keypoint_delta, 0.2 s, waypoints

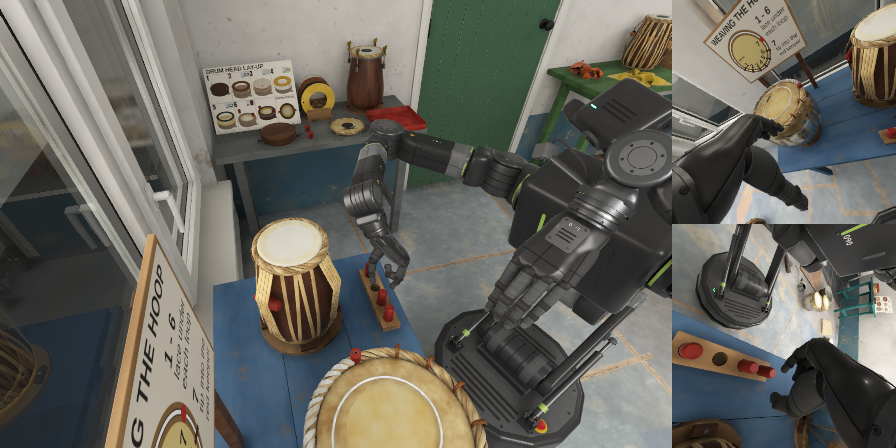R 102 673 535, -25 90 -35, 97 22 -13, 20, tips 15 22 124, 15 71 126, 7 44 74, -10 40 66, -21 39 59. L 271 433 324, 0 100 0, 84 0 54, 96, tips 15 12 123, 21 -106 124, 4 -106 125, -13 -107 122, -28 -104 102. Base. Camera 802, -1 67 74, 100 2 0

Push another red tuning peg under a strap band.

R486517521529508489540498492t500500500i500500500m500500500r500500500l499500500 L500500500500500500500500500 B500500500
